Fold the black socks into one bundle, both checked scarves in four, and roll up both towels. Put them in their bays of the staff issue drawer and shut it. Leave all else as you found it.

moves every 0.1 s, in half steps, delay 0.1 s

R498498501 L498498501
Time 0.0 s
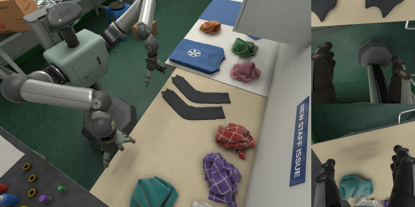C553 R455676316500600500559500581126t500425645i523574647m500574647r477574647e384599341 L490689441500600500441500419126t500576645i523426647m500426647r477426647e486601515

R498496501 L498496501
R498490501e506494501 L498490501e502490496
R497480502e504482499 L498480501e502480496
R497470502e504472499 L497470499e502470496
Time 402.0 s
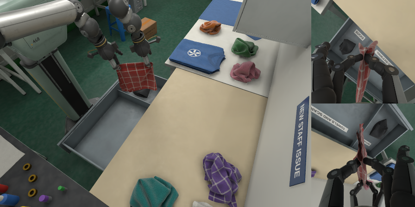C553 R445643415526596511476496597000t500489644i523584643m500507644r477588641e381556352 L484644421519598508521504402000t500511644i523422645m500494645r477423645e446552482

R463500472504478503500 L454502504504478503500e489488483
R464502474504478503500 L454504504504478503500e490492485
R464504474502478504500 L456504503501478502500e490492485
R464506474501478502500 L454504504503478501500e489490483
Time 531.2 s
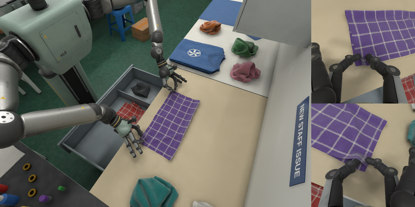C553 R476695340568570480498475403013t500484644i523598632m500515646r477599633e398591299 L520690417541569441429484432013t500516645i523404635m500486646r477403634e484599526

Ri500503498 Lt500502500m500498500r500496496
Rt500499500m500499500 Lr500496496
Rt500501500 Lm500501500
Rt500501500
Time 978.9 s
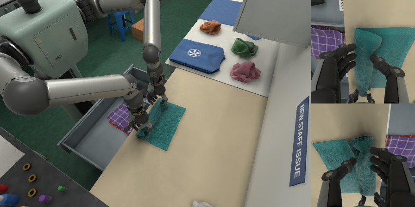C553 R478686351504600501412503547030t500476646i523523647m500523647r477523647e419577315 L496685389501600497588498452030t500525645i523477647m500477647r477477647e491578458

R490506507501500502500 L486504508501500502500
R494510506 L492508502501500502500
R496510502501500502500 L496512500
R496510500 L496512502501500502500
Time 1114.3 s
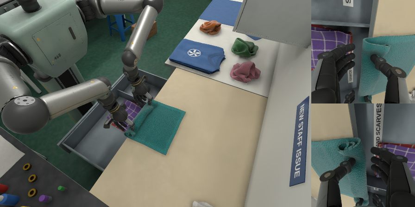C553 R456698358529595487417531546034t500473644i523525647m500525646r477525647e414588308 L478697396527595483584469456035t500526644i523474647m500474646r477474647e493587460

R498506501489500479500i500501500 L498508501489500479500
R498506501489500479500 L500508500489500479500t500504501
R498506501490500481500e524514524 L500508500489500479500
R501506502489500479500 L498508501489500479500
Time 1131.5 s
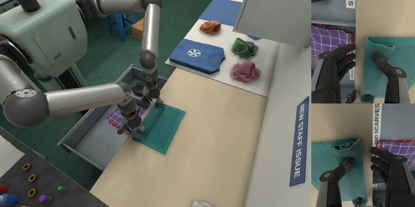C553 R467695353501600503412499547036t500471646i523524647m500525647r477524647e416584311 L488694391498600498588500453036t500530646i523476647m500476646r477476647e492584458

R481506508t500507499 L482508512t500492499
R481506508 L483508511t500492499
R482506509 L482508509
R482506509t500505499 L481508510t500494499
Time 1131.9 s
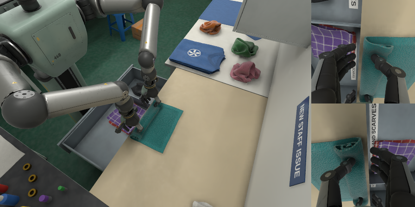C553 R465695354501600503412499547033t500474645i523524647m500525647r477524647e416584310 L486694393498600498588500453033t500526645i523476647m500476646r477476647e493585459

R481506508 L482508512
R481506508 L483508511t500495499
R481506508 L483508511
R481504508 L483506511t500496499
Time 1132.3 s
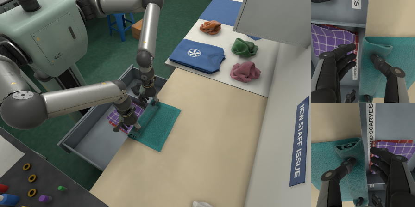C553 R462695356501600503412499547032t500475645i523524647m500525647r477524647e415584309 L483694394498600498588500453031t500525645i523476647m500476646r477476647e493585459

R481504508 L483506511
R481506508t500503500 L483506511t500497499
R483506507t500502500 L483506511
R487504505 Lt500498500
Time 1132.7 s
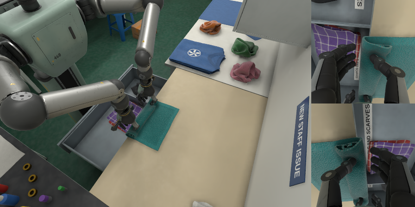C553 R459695357500600503412499547031t500476645i523524647m500525647r477524647e414585309 L481694396498600498588501453030t500524644i523476647m500476646r477476647e493585460

Lt500499500
L495506503
R495506503t500502500 Lt500500501
R495506503500500500500 L495506503500500500500
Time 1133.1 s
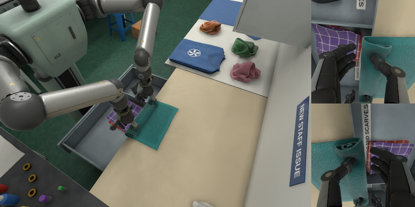C553 R458695357500600503412499547032t500475645i523524647m500525647r477524647e414585308 L480694396498600498588501453030t500524644i523476647m500476646r477476647e493585461

R492508502495500491500t500501500 L493508504496500493500t500501501
R492510502492500484500i500501500r500501500 L491512505493500483500t500502501r500499500
R491510505490500481500t500500499 L491512505490500478500
R491510505489500479500t500499500m500501500 L491512505489500479500t500503501i500499500m500499501
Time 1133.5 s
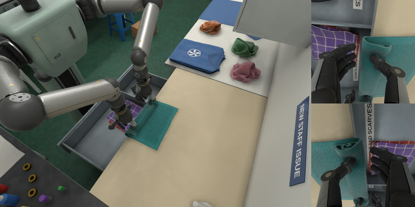C553 R458696358509600498412509547032t500475645i523524647m500525647r477524647e414585308 L480695396507600494588491453031t500524645i523476647m500476646r477476647e493585461

R493510504489500479500i500501500r500501500 L494512506490500481500t500503501
R495508503489500479500t500499500i500502500m500502500r500502500e510506510 L496512505490500481500t500504501m500498500r500499500
R495508503489502479500t500498500e511502512 L495512503490500481500t500505501i500499500
R496508505490502481500m500501500r500501500 L495512503490500481500r500499500
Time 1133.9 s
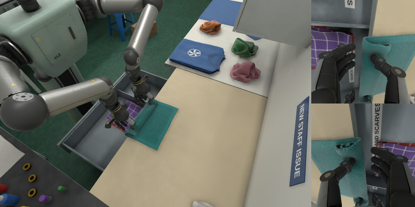C553 R457697358525596490415527546035t500474644i523526647m500526647r477526647e414585309 L479696397523596485585473455033t500526645i523475647m500475647r477475647e493586462

R496508502490500481500 L496512502489500479500t500505501e498510483
R498510501489500479500 L500512500489498479500
R498508501489500479500t500499501 L502510499489498479500t500504501
R498508501489500479500t500498501 L501512502490500481500
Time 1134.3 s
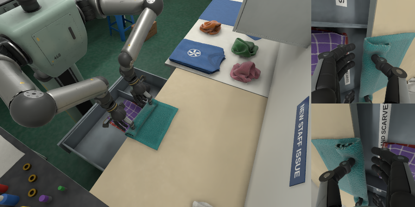C553 R457698358540590482421544544036t500473644i523527647m500526647r477526647e418587312 L479698397538590477580456459036t500528645i523474647m500474647r477474647e493588459

R501508502489502479500 L501512502490500481500
R501508502490502481500t500500501i500498500m500498500r500498500 L500510500490498481500t500501501i500501500m500501500r500501500e497540481
R501506502492500484500t500501500 L502506499492498484500t500498500i500502499r500502499
R503502501494500489500t500506499i500496499m500497499r500497499 L504504498494500489500t500494499i500504499m500503499r500504499
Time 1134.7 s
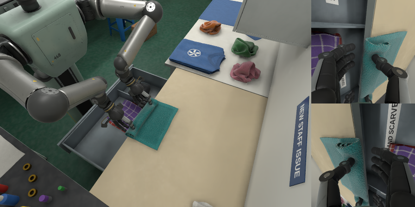C553 R457699358552581475429558540036t500472645i523526647m500526647r477526647e423592318 L479699397550581471572442463037t500529645i523474647m500474647r477474647e492594454

R502502499496500493500t500503500i500497500m500497500r500498500 L505504497496500493500t500498500i500502500m500503500r500503500
R502502499496500493500t500503500r500498500 L504502498496500493500t500499500i500501500m500501500r500501500
R502500499495500491500t500510497i500495499m500494499r500494499 L504502498496500493500t500492498i500505499m500504499r500504499
R504500498495500491500t500502500i500498500m500498500r500498500 L504502498496498493500t500499501i500503500m500502500r500502500
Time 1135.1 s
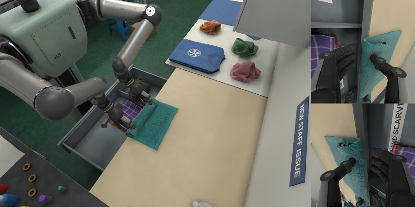C553 R458700357557577472433564538030t500475644i523523647m500523647r477523646e425594322 L480699396555577467568436465031t500525644i523477647m500476646r477477646e491597452

R503500501t500503501i500497500m500497500r500497500 Lt500498501i500504500m500504500r500504500
R500498500500500500500t500503500m500499500r500499500 L502500499t500499502i500503501m500503501r500503501
R502496499501500502500t500511497i500494499m500494499r500494499 L504498498501500502500i500503500m500504500r500504500
R504496498502500504500t500501500i500498500m500498500r500498500 L504498498502500504500t500498501i500504500m500504500r500504500
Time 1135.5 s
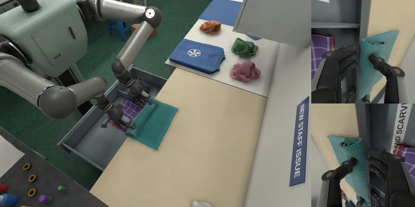C553 R458699357560575471435566537024t500478644i523519646m500520646r477520646e426596323 L480699396557575467567434466023t500521644i523481647m500480646r477481646e491599450

Rt500500501i500496500m500496500r500496500 L502498499503500505500t500497501m500504500r500504500
R500498500502500504500t500502500i500499500m500499500r500499500 L502498499i500504500m500504500r500504500
R502496499503500505500t500512496i500494498m500494498r500495498 L504498498503500505500t500497501i500504500m500505500
R504494498503500505500t500521491i500490496m500490496r500490496 L504498498503500505500t500499501i500505500m500505500r500504500
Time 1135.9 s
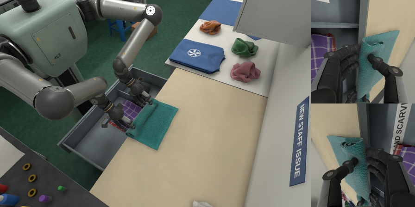C553 R459699357558577472433564538018t500480644i523516646m500516646r477516646e425594322 L481698396555577468568436465018t500519644i523484647m500483647r477485646e492597452

R504496498503500505500t500522490i500489496m500489496r500490496 L504496498503500505500t500501500m500506500r500504500
R501498497503500505500t500518492i500491497r500492498 L502496499504500507500t500490497i500505498m500505498r500505499
Rm500490497r500494499 Lt500480492i500510496m500510496r500509497
Rt500515493 Lt500474488i500512494m500512494r500511495
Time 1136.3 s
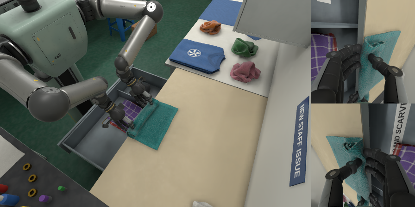C553 R460698356555579474431561539007t500489641i523509644m500514645r477509644e423591319 L482697396552580469571439464014t500519645i523488646m500487647r477489646e492594455

Ri500494498m500489497r500494498 Li500510496
Rt500515493 L497502499t500481491m500509497r500507497
Ri500494498m500488496r500494498
R497500499t500516492i500494498 Lt500480491i500506498m500510497
Lt500480490r500507497
Ri500494498
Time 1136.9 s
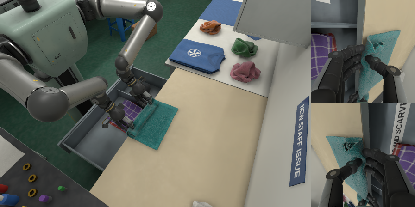C553 R460698356555579474431561539006t500489642i523507644m500513646r477508644e423591318 L482697395552580469571439464006t500513643i523495644m500489645r477494644e492594455

Lt500480490m500511496
Rm500488496r500494498 Li500506497
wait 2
R498496501i500494497 L496498502499500498500
R498490501498500496500t500517492 L496492502498500496500
R500486500496500493500 L498488501497500495500
R500486500496500493500i500494498r500494497 L500486500497498495500t500480490i500506498r500507497
R499486498499502503500m500487496r500493497 L500486500501498502500
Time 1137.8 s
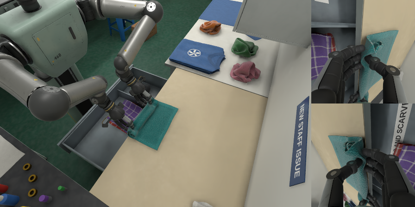C553 R460696356557578473432563538006t500490642i523507644m500514646r477508645e424591320 L482696395554578468569437464005t500512643i523495644m500489646r477494644e492594454

R500486496505502513500i500494498 L502486499508500511500
R504486495509500518500m500486495e472466465 L504486498511500517500i500507497m500512495
R506488494510500519500t500517492i500494498e469470462 L505488497510500519500m500513495e502470533
R504490495511500521500e470480466 L505490497510500522500
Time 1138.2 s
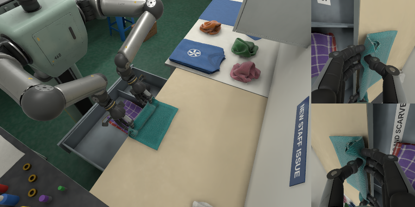C553 R461693356551582475428557540005t500491642i523505644m500514646r477508645e421586316 L483693395549582472573443462005t500511643i523495644m500488646r477494644e492590456

R504490495511500521500r500492497e472482469 L507488496511500521500r500508497
R506490494510498519500i500494497m500485494 L505490497511500521500
R506490494512498518500t500517491i500493497r500491496 L505492497511500521500
R506492494511500521500m500484494 L507492496510502519500
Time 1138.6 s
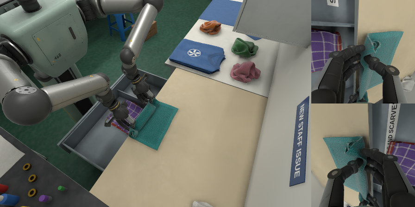C553 R462692355538591482420542544005t500492642i523505644m500514647r477508645e416582311 L484691394535591479581459458005t500511643i523495644m500488646r477494645e493585461

R504494495511500521500 L506492499510500519500
R504494495511500521500 L506492499510500522500
R504494495511500521500 L506494499511500521500t500482490
R504494495511500521500 L506494499510500519500
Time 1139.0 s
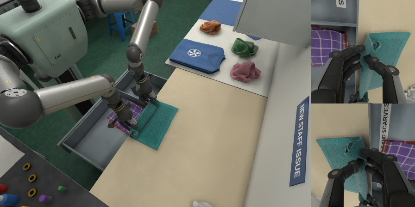C553 R463690355523597491415525546005t500492642i523505644m500515647r477508645e413581308 L485690393520597486586475455005t500510643i523495644m500488646r477494645e493584464

R502496495510500519500 L505494497510500519500i500508497
R502496495511500521500 L505494497511500521500
R504496495511500521500 L504496500511500521500t500482491
R504498495510500519500 L506498499510500519500
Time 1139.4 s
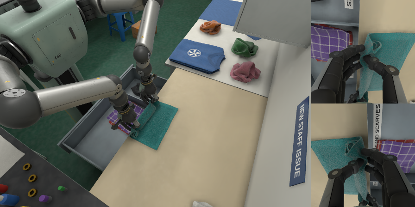C553 R464689354508600499412507547005t500493642i523505644m500515647r477509645e413581308 L486689393505600494588493453005t500510642i523495645m500487647r477494645e493583462

R503498496511500521500r500490496 L506498499513500520500r500509496
R502498495511498521500 L504498500513500520500
R503500494511498521500 L506498499510500519500m500515494
R501500497508500514500 L504500500508500514500
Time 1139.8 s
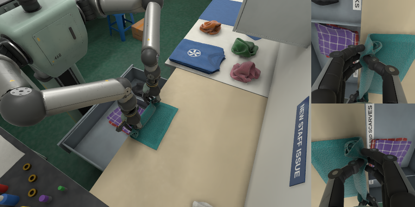C553 R466689354493599507412490547004t500493641i523505644m500515648r477509646e416582311 L487688392490599502588510453005t500509642i523495645m500487647r477493645e492584457

Rm500482493 L501500502
hold
R495500498
Ri500493497e503496505
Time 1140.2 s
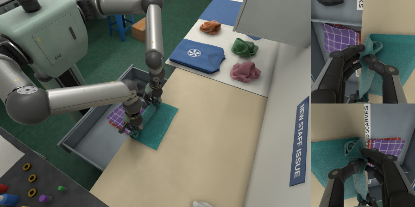C553 R466689353487599511413483546004t500493641i523505644m500515648r477509646e417583312 L488689392483598505587517453004t500509642i523495645m500487647r477493646e492585455

R496500497499500503500 L501500502503500501500e498496488
R503500496502500508500 L504498500506500506500
R506502494508500514500 L511498499507500512500
R508504494509500518500 L511504499509500518500
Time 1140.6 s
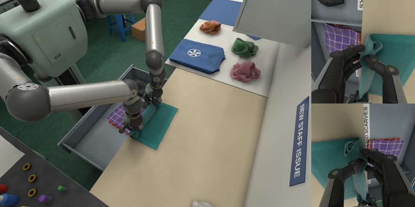C553 R466688353484598512413480546004t500493641i523504644m500515648r477509646e419582314 L488688391481598507586520453004t500509642i523495645m500487647r477493646e491584453

R510502493509500518500 L512502496511500517500
R507502492508500519500 L510502497511500517500
R505500493508500519500 L510502497509500518500e479512439
R508500494507500512500 L510500497507500512500e482504449
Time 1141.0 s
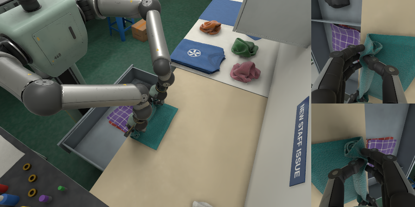C553 R469689352471594519417466543004t500494641i523504644m500515648r477509646e424585321 L491689390469594514582534455004t500509642i523494645m500487647r477493646e489586443

R508502494504500507500 L512500496e480498458
R505502493500500504500 L510502497504500503500t500483491e485506463
R506504494500500504500 L509502500504500503500
R506506494502500504500 L509504500502500504500
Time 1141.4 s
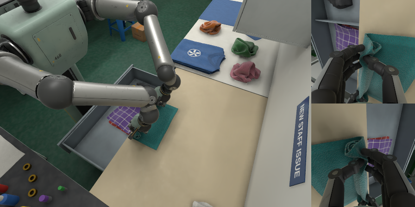C553 R471689351465591522419459542004t500494641i523504644m500516648r477509646e428587328 L493689389463591517580541456004t500509642i523494645m500487647r477493646e486587435

R506506494502500504500 L511504499502500504500
R506504494 L508504498
R506504494497500499500 L508504498501500497500
R506504494496500497500 L507504501500500496500
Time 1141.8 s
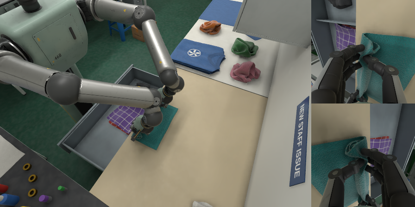C553 R474690350463590523420456541004t500494641i523504644m500515648r477508646e431590333 L495690388460590518579544456004t500509642i523494645m500487647r477493646e483589430

R506504494498500496500 L507504501498500496500
R506504494498500496500 L507504501498500496500
R504506495 L507504501
hold
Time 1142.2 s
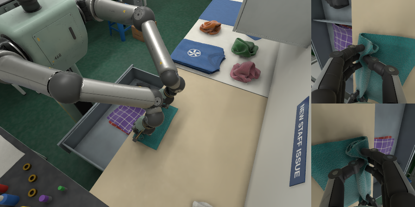C553 R476691349465591522419459542004t500494641i523504644m500515648r477509646e431590334 L497691387462591517579541456004t500509642i523494645m500487647r477493646e483589430

R496502497499500498500 L499502503501500497500
hold
hold
hold
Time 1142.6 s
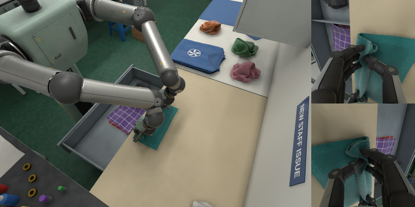C553 R476691349466591522419460542004t500494641i523504644m500515648r477508646e431591334 L498691387463591517580541456004t500509642i523494645m500487647r477493646e483590429

R497500499
hold
hold
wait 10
R496500497497500499500m500483493 L499500503499500498500
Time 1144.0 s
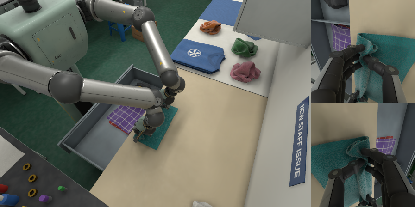C553 R477691349466591522419460542004t500494641i523504644m500515648r477508646e431591334 L498691387463591517580541456004t500509642i523494645m500487647r477493646e483590429

R498500496495500496500t500512494i500495498m500484494r500492496 L502500504498500496500t500486493i500507497m500514495r500508497
R498500496495500491500t500503499i500501500m500490496r500497498 L502502504498500492500t500494498i500501499m500508497r500502499
R498502496493502488500t500493503i500507502m500496498r500503500 L502502504495500487500t500504502i500494501m500502499r500495501
R500502496492502486500t500491504i500509502m500498499r500505501 L503500501492500486500t500506502i500493501m500500499r500494501
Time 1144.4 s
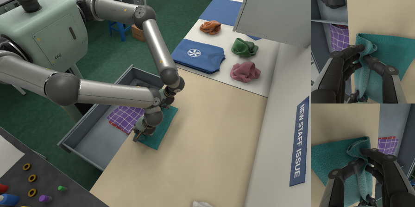C553 R477691348470593519417464543005t500493642i523506645m500515648r477509646e430590332 L498691387466593515581537455005t500510643i523493646m500487647r477492646e484589431

R501500497492500486500t500491504i500508502m500498499 L503500501492498486500t500505502i500493501m500501499r500495500
R502500499492500486500t500492503i500508502m500499499r500505501 L503502501494498485500t500506501i500494500m500499499r500495500
R502500499492500486500t500494501i500506501 L503500501492500486500t500505501i500497500r500496500
R501500497492500486500t500497500i500507501m500501499r500505500 L502498499492500486500t500505501i500498500m500498500r500495500
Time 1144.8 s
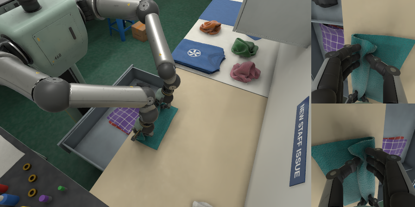C553 R478692347479597514414475545014t500483646i523514647m500515647r477515647e426587324 L500692387476597510585526454012t500516645i523486646m500486646r477486647e487586439

R502498499492500486500t500500499i500504500m500500499r500502500 L502498499492500486500t500502500i500498500m500498500r500496500
R502498499493500488500t500500499i500505500m500502499r500504500 L502500499493500488500i500498500m500497500r500496500
R504500498494500489500 L502500499493500488500t500501500i500498500m500497500r500496500
R504500498494502489500t500498500i500504500m500502499r500504500 L502500499494500489500t500502500i500497500m500497500r500496500
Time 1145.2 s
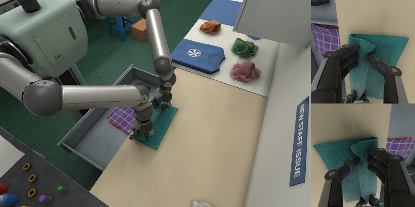C553 R479692347488599509412486546018t500482645i523520647m500518647r477519647e423585320 L501692386486599505587515453019t500519645i523483647m500482647r477481647e489585445

R502498499494502489500t500497500i500503500 L504498498494500489500m500498500
R504498498494500489500t500497500i500503500m500501499r500503499 L504500498494500489500t500503500i500497500m500497500r500497500
R504500498495500491500t500497500m500501500 L502500499495500491500i500497500
R502502499493500488500i500502500 L502500499493500488500t500502500i500497500m500498500
